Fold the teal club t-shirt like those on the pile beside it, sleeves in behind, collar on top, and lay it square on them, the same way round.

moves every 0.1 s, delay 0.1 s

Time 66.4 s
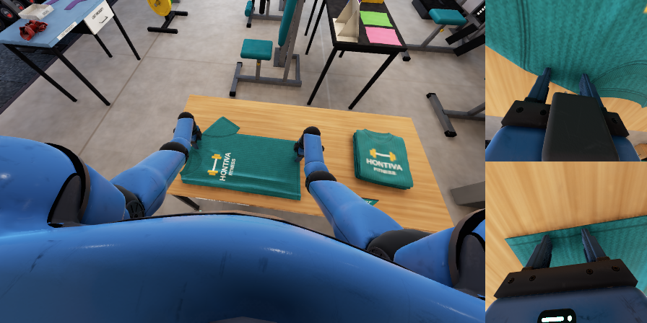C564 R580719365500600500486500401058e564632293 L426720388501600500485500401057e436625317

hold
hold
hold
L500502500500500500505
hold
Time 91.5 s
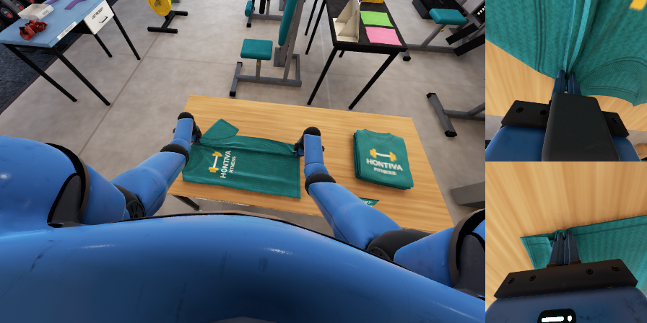C564 R580719364500600500486500401003e563634290 L425719387501600500485500401008e436627315

R499484490 L498484490
R499483489 L498482489
R499481487 L498481487
R499480484 L498481485
R498480482501500500500 L497480482501500500500
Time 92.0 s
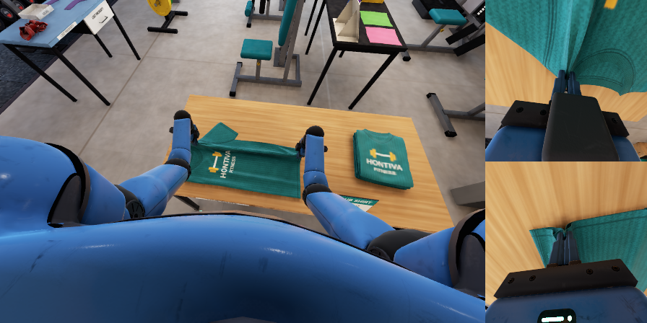C564 R579711360500600501486501401003e562639282 L425711383501600500485500401008e437635304

R498479480502500500500 L497478480502500500500
R497479479502500499500 L497478479503500500500
R497479478503500499500 L496479478503500499500
R497480478504500500500 L496481478504500499500
R497481478504500500500 L496481478504500499500
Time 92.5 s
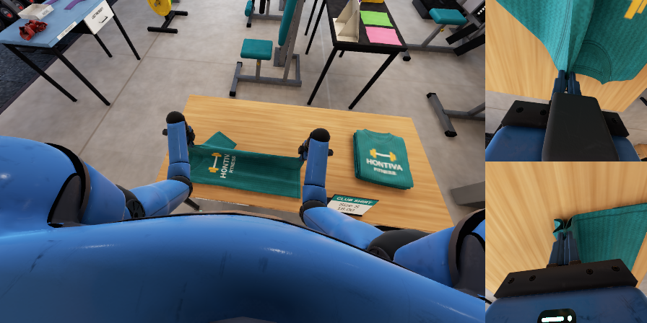C564 R578698348501600505486505401003e559645268 L423698371501600505485505401008e438643290

R497481478504500499500 L496481477504500499500
R498480477504500499500 L496480478504500500500
R498480477504500499500 L497480478504500500500
R497480478504500499500 L497480478504500499500
R497481478505500500500 L496481478505500499500
